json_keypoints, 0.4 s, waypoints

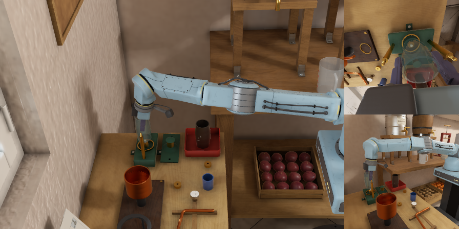R 810 -76 156, 17 2 -99, 12 -99 0, 57. Camera 544 1181 1224, 10 -78 -62, -100 -7 -6
{"arm": {"points": [790.0, -78.9, 274.3, 805.1, -38.0, 156.1, 814.5, -114.3, 155.9]}}

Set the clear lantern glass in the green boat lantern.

{"arm": {"points": [789.6, -78.9, 249.2, 806.2, -42.6, 131.1, 813.3, -109.7, 130.8]}}
